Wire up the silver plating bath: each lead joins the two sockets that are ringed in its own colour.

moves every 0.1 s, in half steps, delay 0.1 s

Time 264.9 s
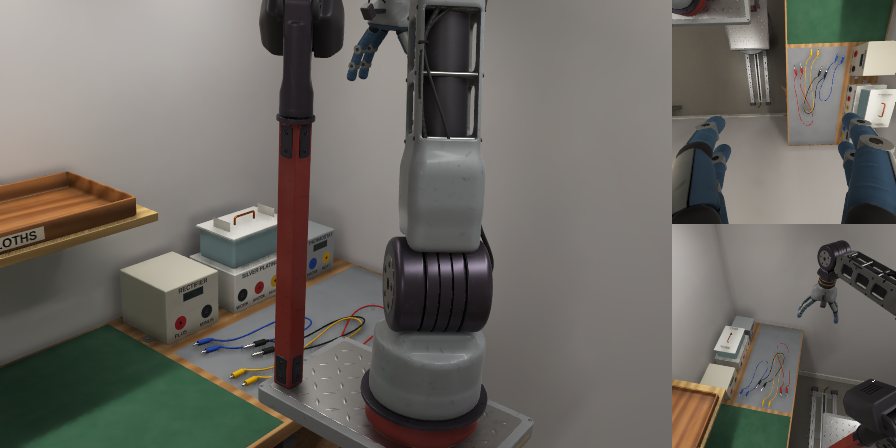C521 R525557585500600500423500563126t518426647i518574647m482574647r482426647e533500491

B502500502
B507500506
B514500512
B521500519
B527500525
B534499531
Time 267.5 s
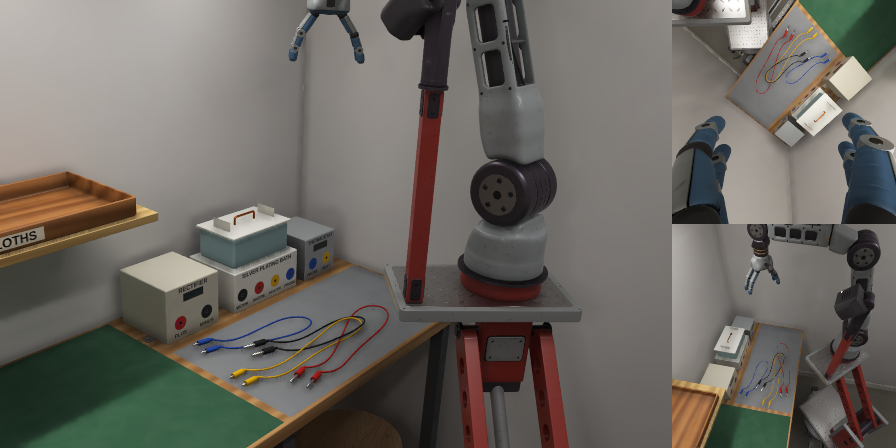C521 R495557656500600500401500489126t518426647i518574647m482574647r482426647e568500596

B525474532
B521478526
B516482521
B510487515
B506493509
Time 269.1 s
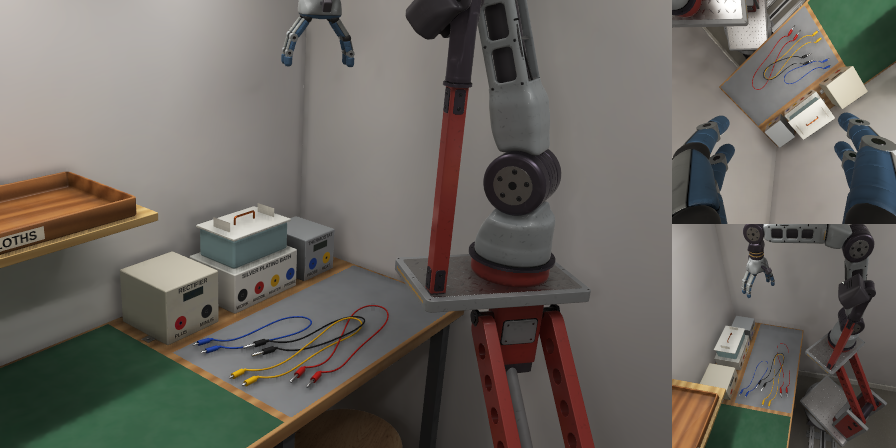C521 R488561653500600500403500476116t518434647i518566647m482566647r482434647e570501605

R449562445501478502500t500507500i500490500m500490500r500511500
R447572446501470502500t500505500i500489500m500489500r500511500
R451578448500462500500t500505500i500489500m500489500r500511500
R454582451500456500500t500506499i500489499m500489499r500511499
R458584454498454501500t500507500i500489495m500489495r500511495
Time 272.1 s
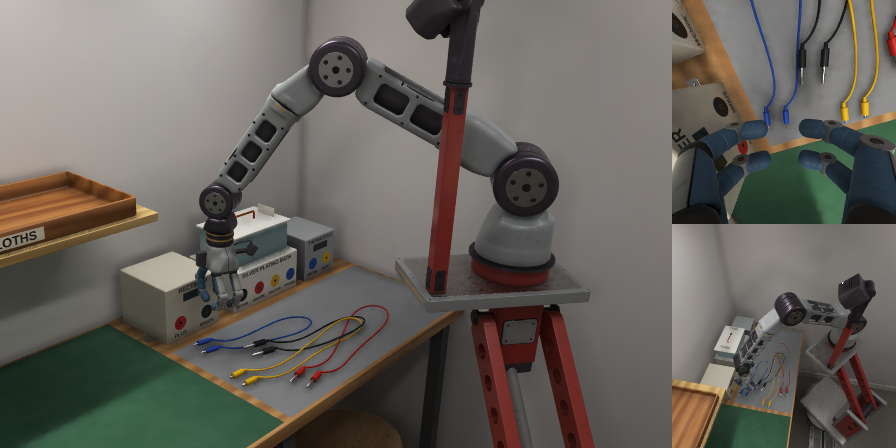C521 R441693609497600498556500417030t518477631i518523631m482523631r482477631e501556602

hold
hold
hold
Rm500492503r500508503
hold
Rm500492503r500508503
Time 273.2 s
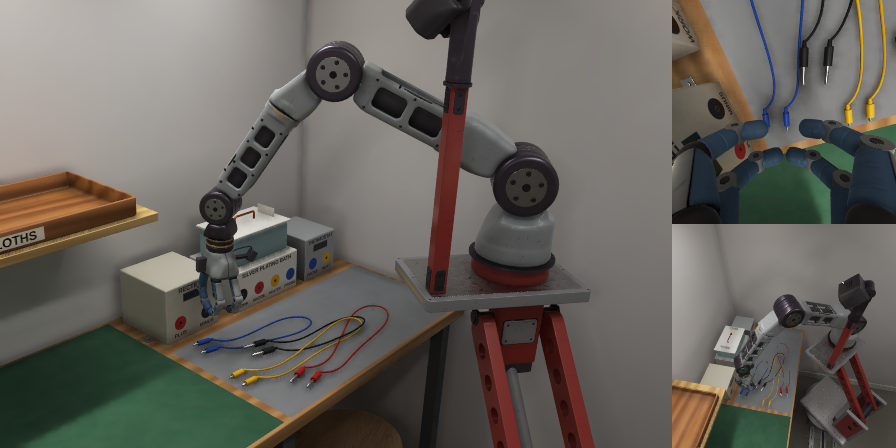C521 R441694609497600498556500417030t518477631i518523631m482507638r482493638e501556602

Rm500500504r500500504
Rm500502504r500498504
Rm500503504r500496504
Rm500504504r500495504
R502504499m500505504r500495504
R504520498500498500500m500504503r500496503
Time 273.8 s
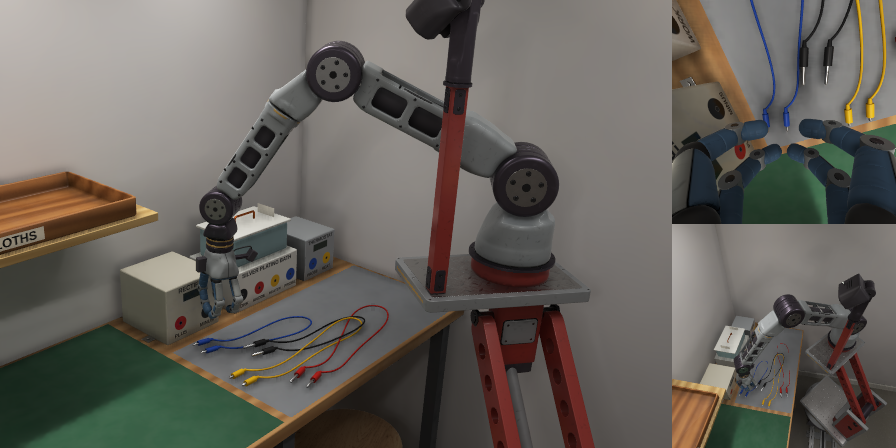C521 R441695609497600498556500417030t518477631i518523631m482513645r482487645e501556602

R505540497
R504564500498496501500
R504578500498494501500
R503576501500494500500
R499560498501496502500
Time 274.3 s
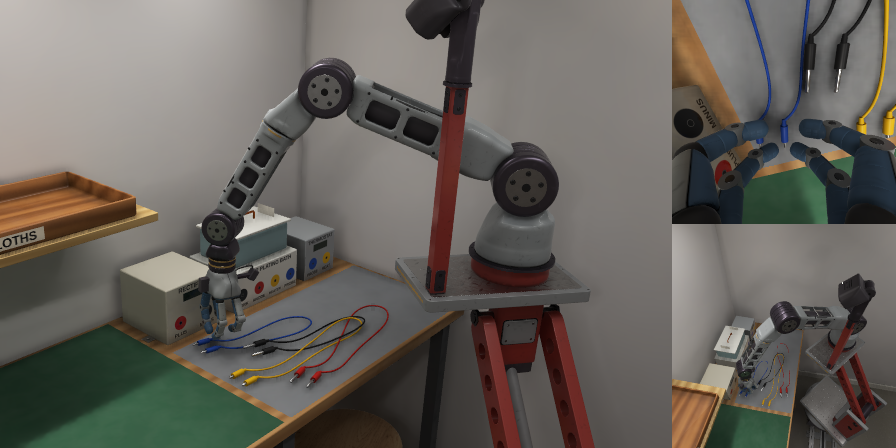C521 R442710609497600497559499419029t518477631i518523631m482514646r482486646e496568603

R499542498
R502532499
R500524500
R500520500
R500522500m500500502r500499502
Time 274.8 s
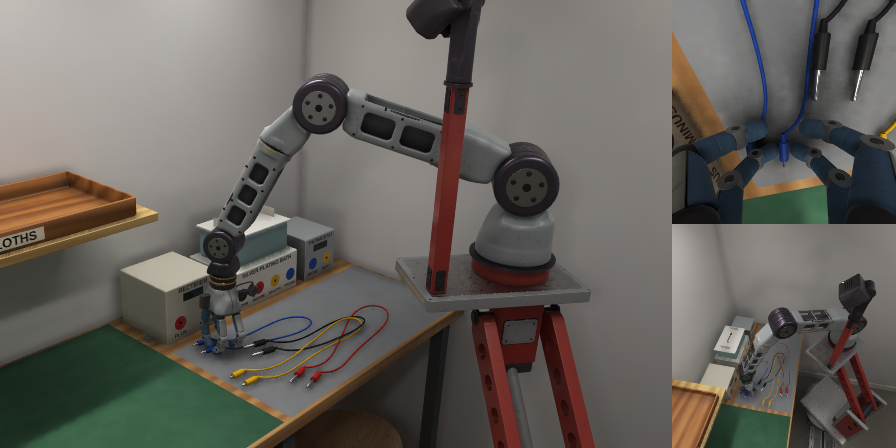C521 R442716608496600497559500420030t518477631i518523631m482515645r482486645e495573603

Rm500499503
Rm500495502r500499503
Rm500493502r500499503
Rm500492502r500499503
Rm500483494r500518492
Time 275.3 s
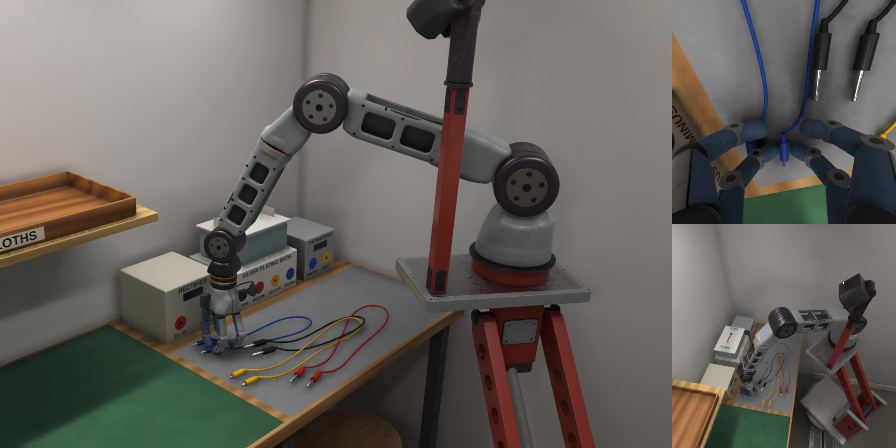C521 R442716608495600497560500420030t518477631i518523631m482514647r482486647e495572604

Rm500482491r500519491
hold
R498520501
Rm500482494
hold
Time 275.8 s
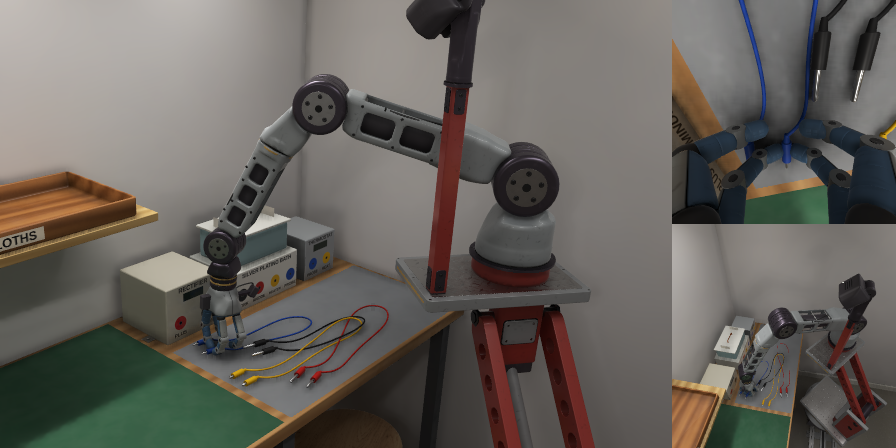C521 R443717608496600496560500420030t518477631i518523631m482514644r482492644e495573604

hold
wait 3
R500508500
R501498502
R502482504r500514494
R504464505502502499500m500483493r500516492
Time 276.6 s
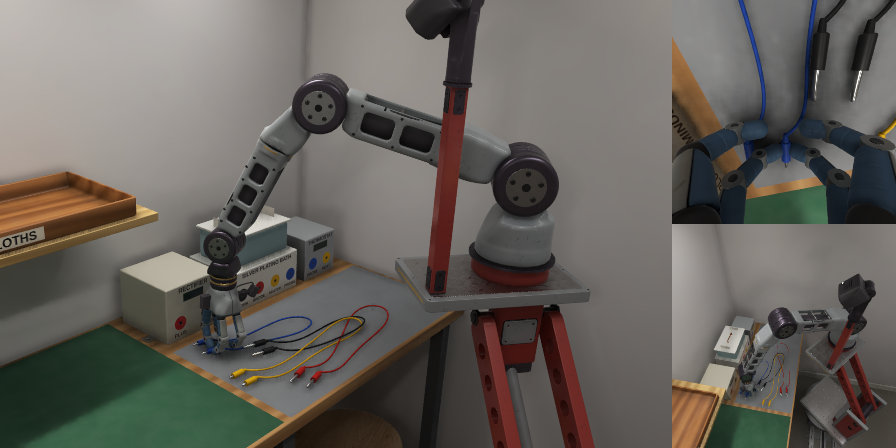C521 R443714608496600497559500420030t518477631i518523631m482512645r482491645e495572603

R518440509502504499500r500517491
R534424519503508496500m500483492r500518491
R558422536502522495500
R575434550504536494500
R588454562502546495500r500518490
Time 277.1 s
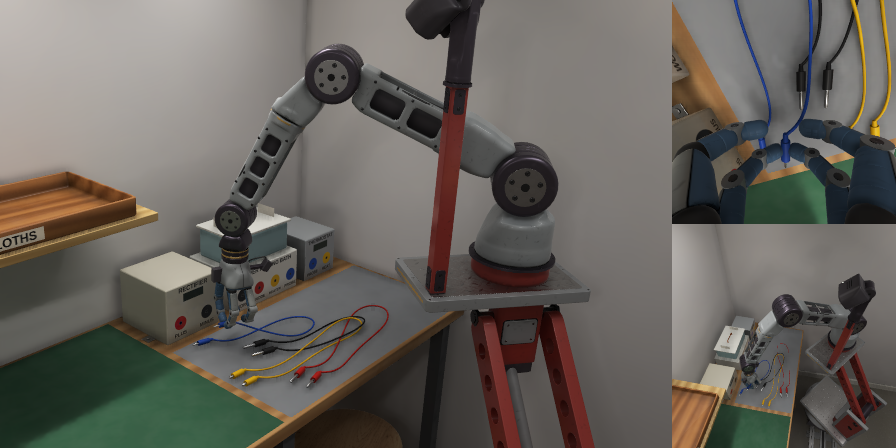C521 R454698615498600499547500412030t518477631i518523631m482512645r482491645e503554607

R586470567501550497500
R584484573499552498500
R581488576499552498500
R579494580499554498500
R575498581500554500500
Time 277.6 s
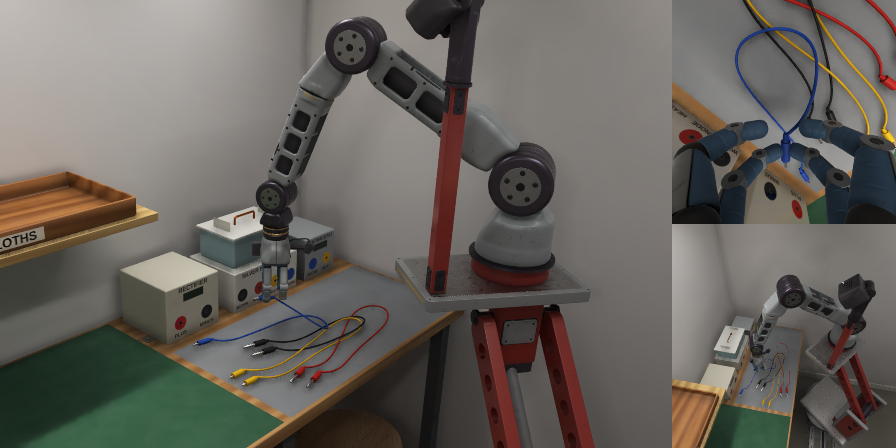C521 R475693634500600499502499400030t518477631i518523631m482512645r482491644e513544620

R571504583500554500500
R569508587500552500500
R563514589499552498500
R556522593502552499500
R544532599504550503500
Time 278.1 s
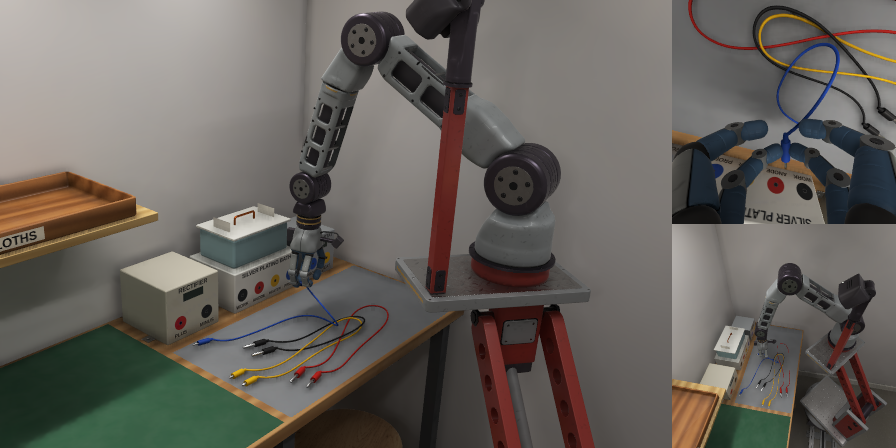C521 R493697659499600500452500412030t518477631i518523631m482512645r482491644e521544638

R532542598505542506500
R513546591506528508500
R495542576505514506500
R481532558
R477522540503502501500
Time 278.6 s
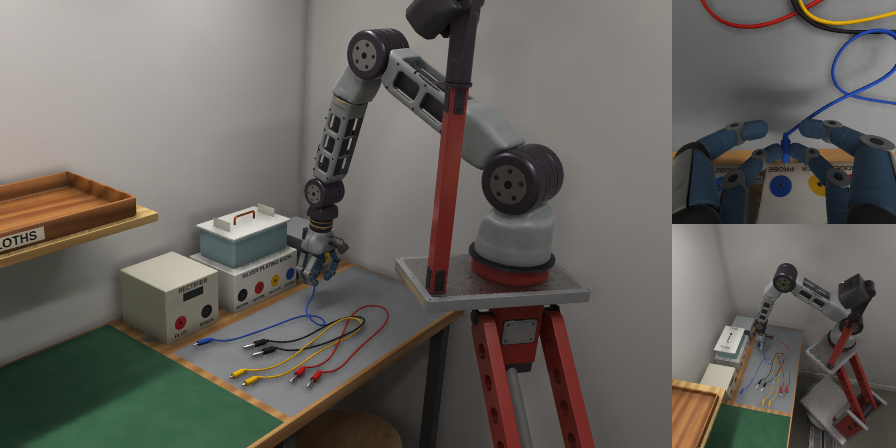C521 R494706678495600503437499422030t518477631i518523631m482512645r482491644e524555652

R485510519
R494504505
hold
hold
R492494506500496500500
R484488512499494498500
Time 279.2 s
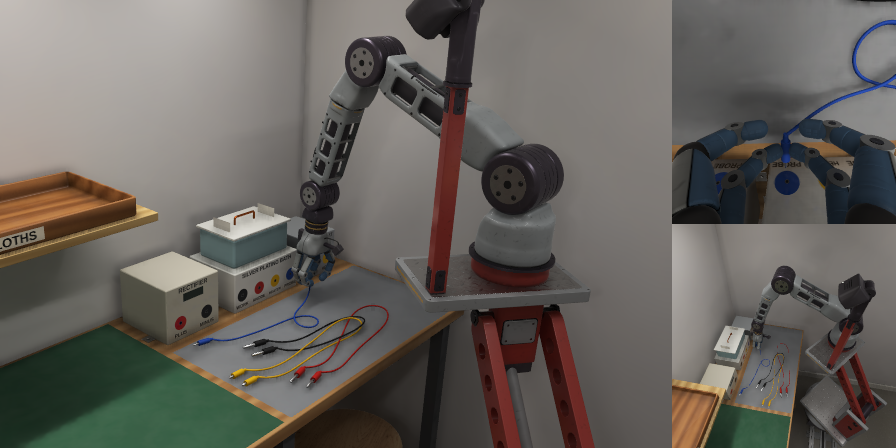C521 R492708680495600504437500422030t518477631i518523631m482512645r482491644e523557653

R481490516
R484496512499498498500
R489502510
R491500509500498500500
R494500510500490500500
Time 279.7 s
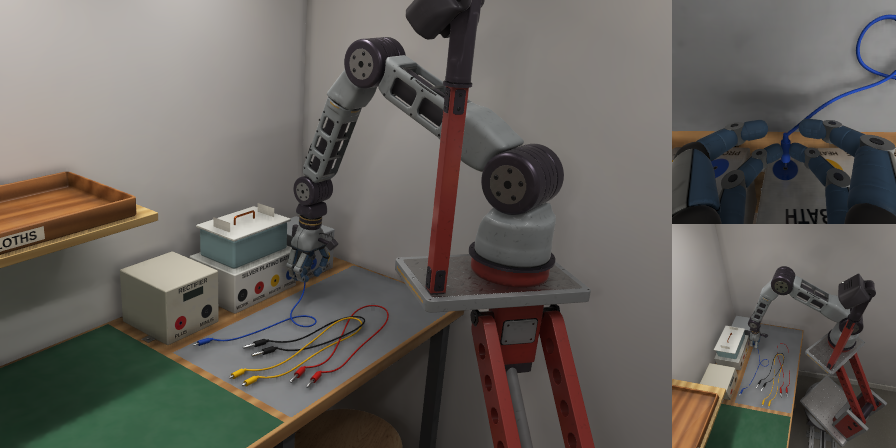C521 R488706683496600503439500420030t518477631i518523631m482512645r482491644e523559653

R494500512500484500500
R491500504500506500500
R489498496500528500500
R491498500500508500500
R498500510501480502500
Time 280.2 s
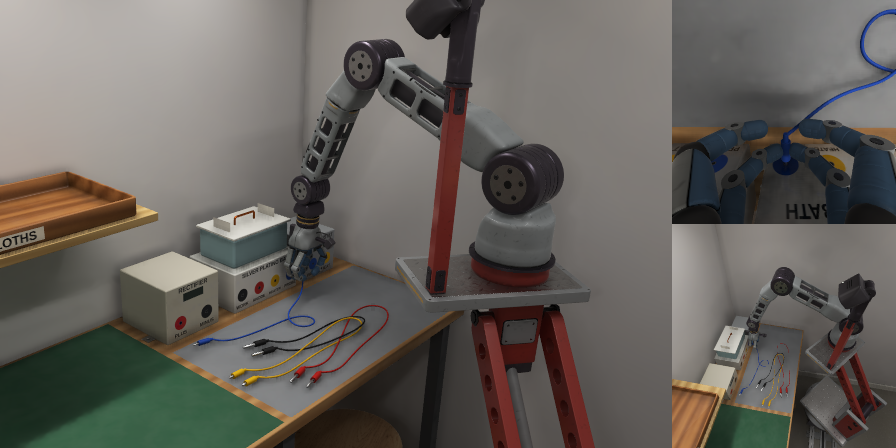C521 R486706684496600503436500423030t518477631i518523631m482512645r482491644e522559653

R497500508501494502500
R492498497500524500500
R490498498500518500500
R495500507500494500500
R497500508501488502500
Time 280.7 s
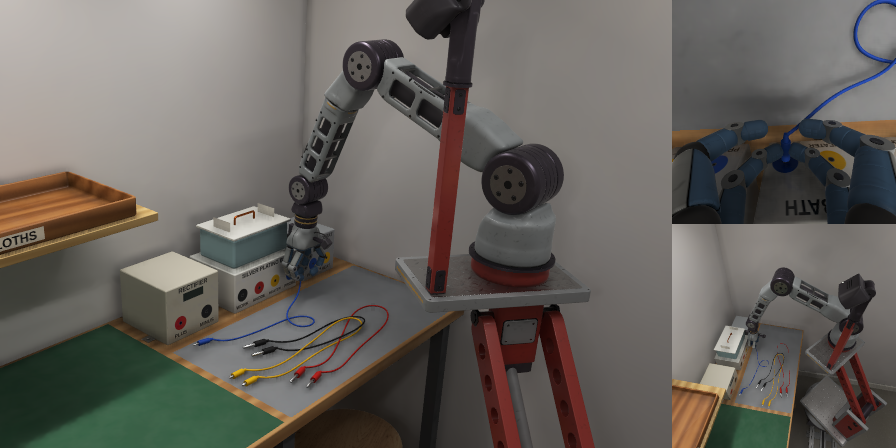C521 R486706685496600503436500423030t518477631i518523631m482512645r482491644e522560653

R496498506501494502500
R495498504
hold
Rm500504500r500497499
Rm500507500r500491498
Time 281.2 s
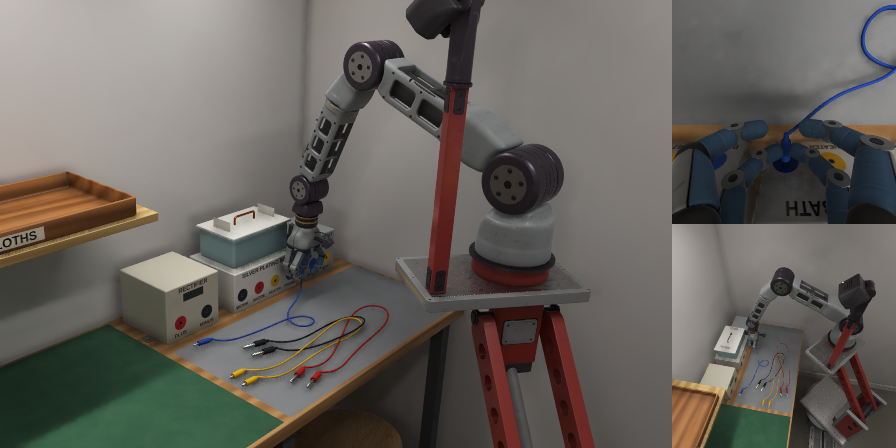C521 R486706685496600503439500421030t518477631i518523631m482513645r482491644e522560654

Rm500509499
Rm500506500r500489500
Rm500500501r500496503
Rm500496502r500501503
Rr500503503
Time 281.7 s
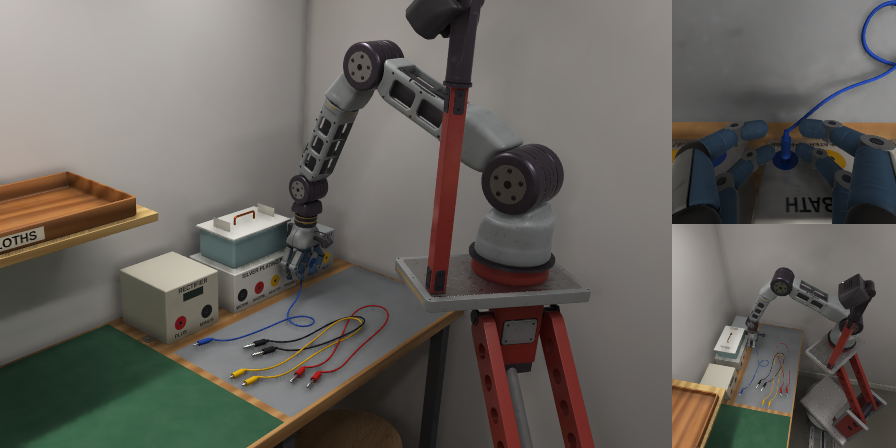C521 R485706686495600503439500421030t518477631i518523631m482520645r482480644e522560654

hold
hold
hold
R514502487
R525506474
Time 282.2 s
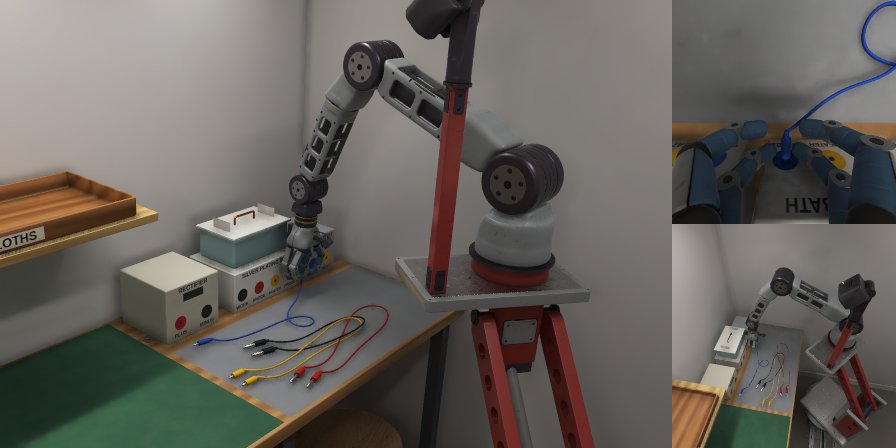C521 R486706685496600503439500421030t518477631i518523631m482516647r482483646e523559653

R521504479
hold
R500500500
hold
Rm500492500r500509501
Rm500481492r500518492
Rm500481492r500519492
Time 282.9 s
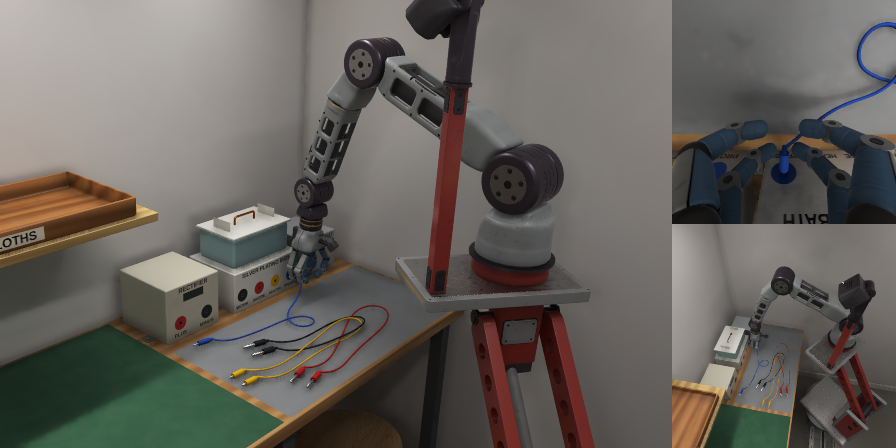C521 R489707682495600503439500421029t518478631i518523631m482513647r482487647e523558653

Rm500482491r500518491
Rm500482491r500518491
hold
hold
hold
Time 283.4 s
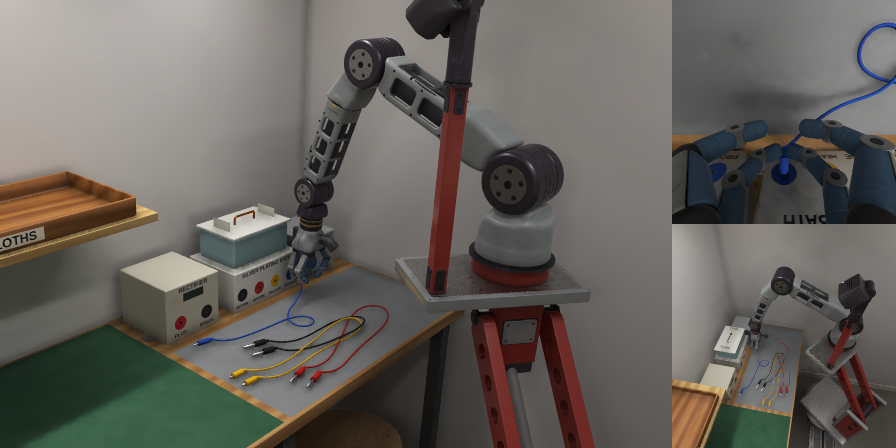C521 R489707682496600503439500421030t518477631i518523631m482509645r482491645e523558653

hold
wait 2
R500502500
R500504500
R494502505
R487498511
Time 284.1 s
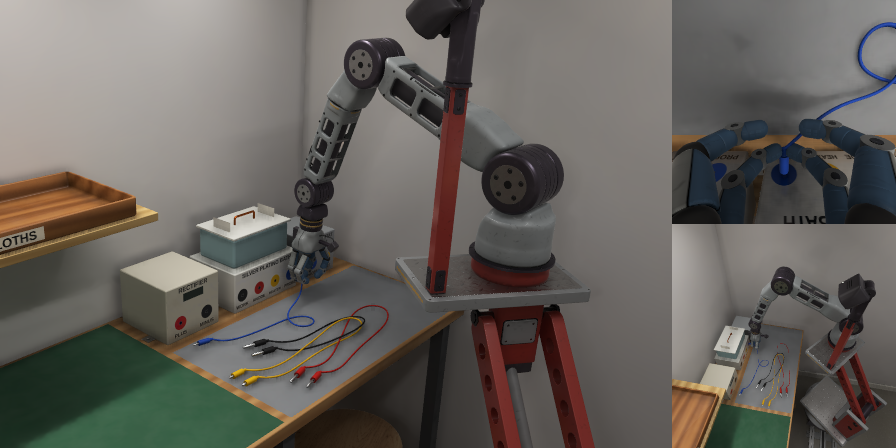C521 R489707682496600503439500421030t518477631i518523631m482509645r482491645e523559653

R483496515
R481496516
R484496512
R487496511503500501500
R492498506
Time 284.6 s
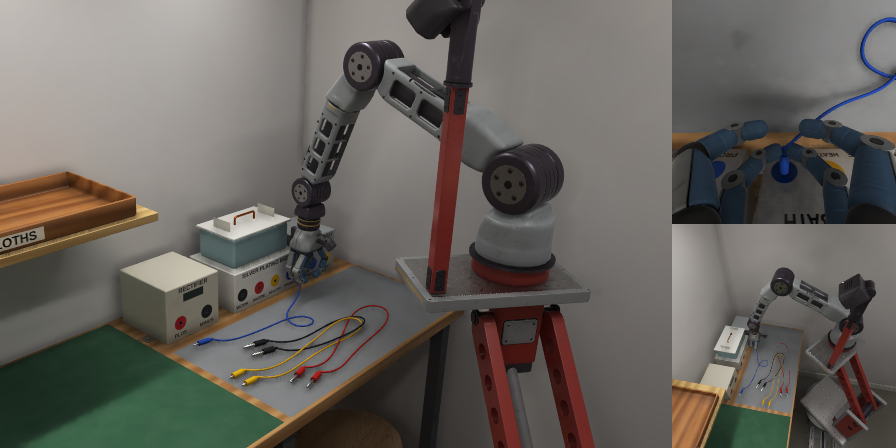C521 R488707683497600502439500421030t518477631i518523631m482509645r482491645e522560653

R496498502
R498498501
hold
hold
Rm500510499r500490499
Rm500509498r500491498
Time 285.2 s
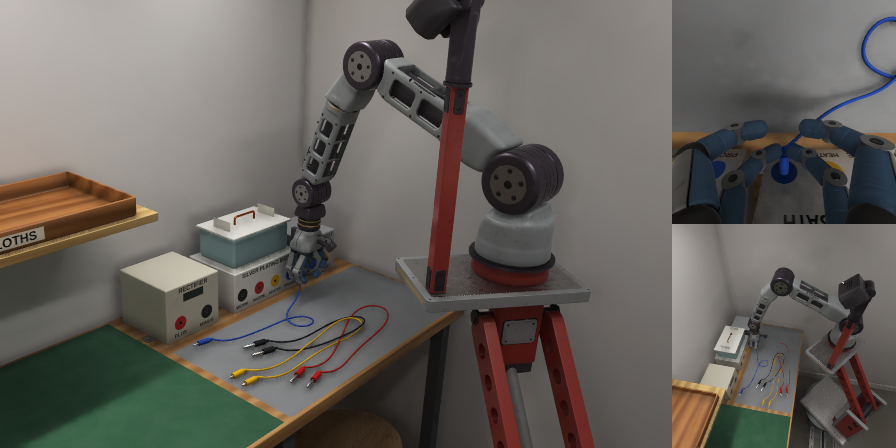C521 R488707683496600503439500421030t518477631i518523631m482509645r482491645e522560653

hold
Rm500507500r500493500
Rm500501503r500500503
Rm500497503r500503503
Rm500496503
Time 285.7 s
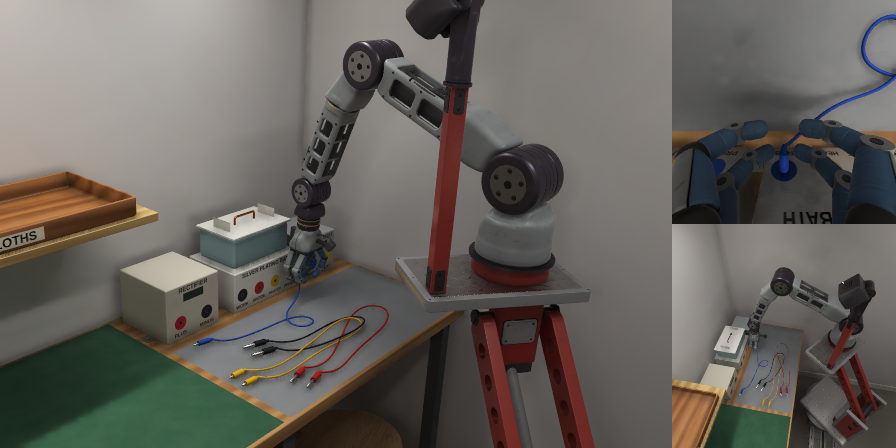C521 R487707683496600504439500421030t518477631i518523631m482519645r482481645e522559653

Rr500503501
Rr500502501
hold
hold
hold
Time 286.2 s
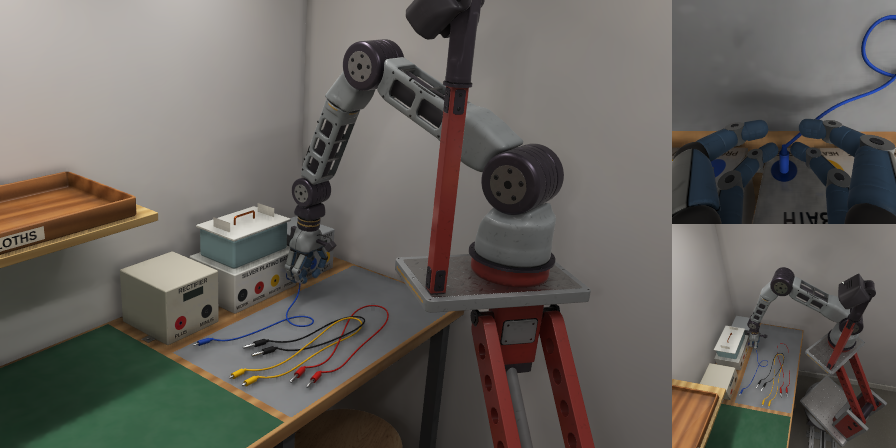C521 R487707683496600504439500421029t518477631i518523631m482515647r482485647e522559653

R505480491
R507458477
R502444445496492497500
R492446419496482495500
R472454400495466494500
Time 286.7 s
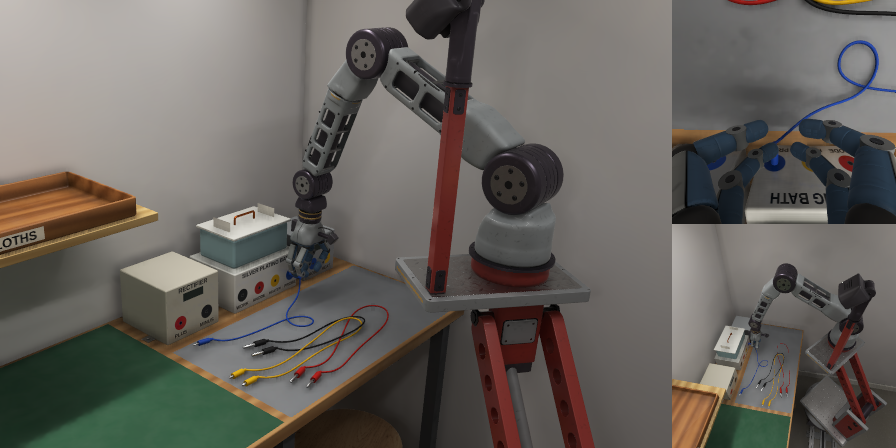C521 R487696671498600502446500416030t518477631i518523631m482515647r482485647e523550646

R451464399497452493500
R433474403497444495500
R423478411499440498500
R416484414498440501500
R414488415498440501500
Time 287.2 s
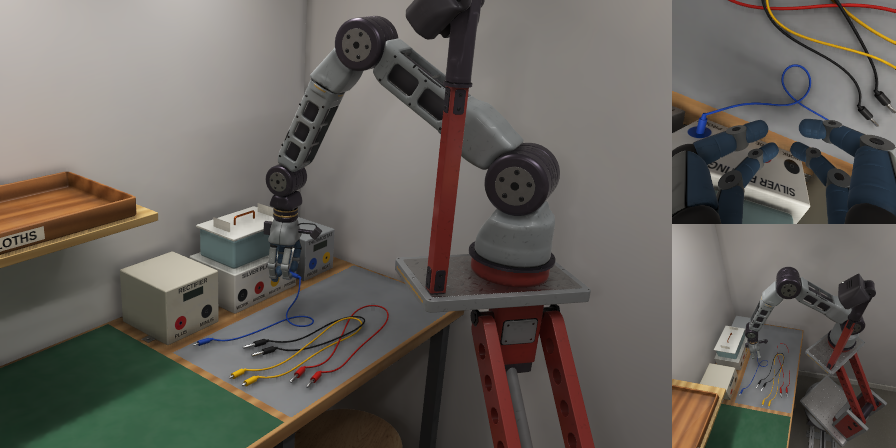C521 R469690647500600500494500400030t518477631i518523631m482515647r482485647e515546628

R413492418500440500500
R412496418501440502500
R415502417499442503500
R418506418497446504500
R427512422498458505500
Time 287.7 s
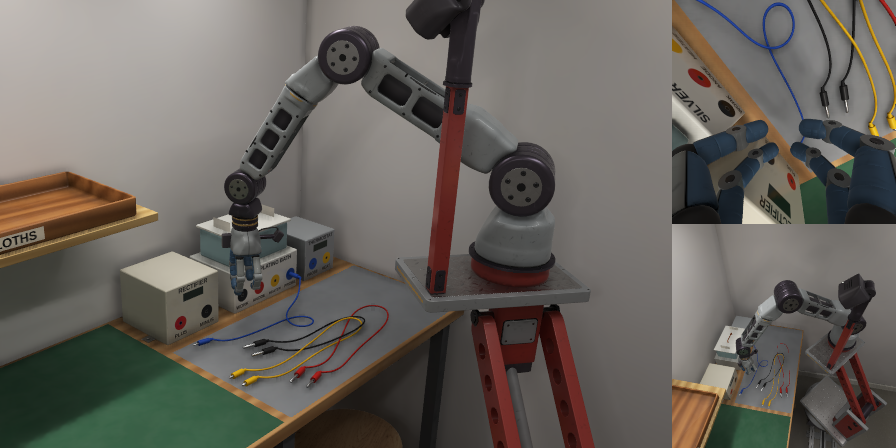C521 R447690625499600499543500410030t518477631i518523631m482515647r482485647e506552613

R438514432498472505500
R454514447497484504500
R468512462
R483508479499498503500
R495502494
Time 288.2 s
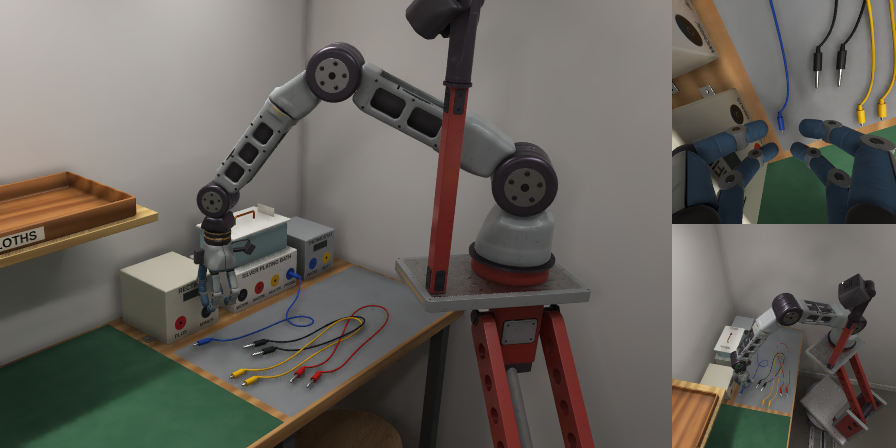C521 R438693615497600498553500415030t518477631i518523631m482515647r482485647e501558606

hold
hold
R501520502
R499542503500498500500
R499570503500496500500
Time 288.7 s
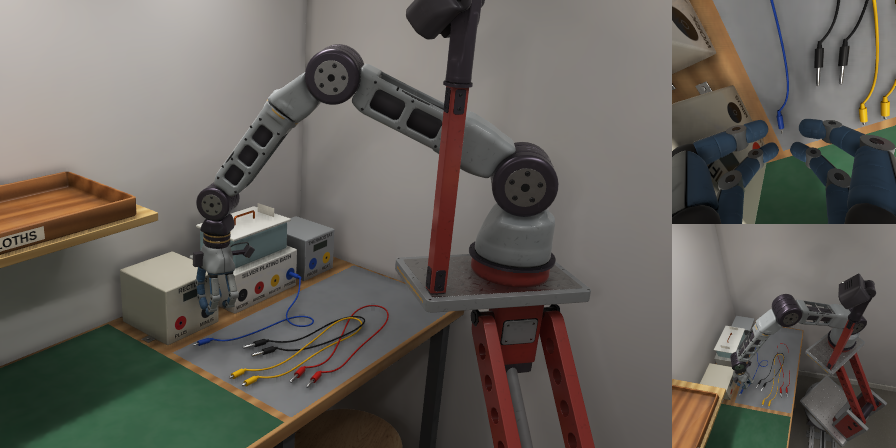C521 R438697615497600498553500415030t518477631i518523631m482515647r482485647e500561606

R498582501500496500500
R498580501500496500500
R496562502
R495542504
R495532504
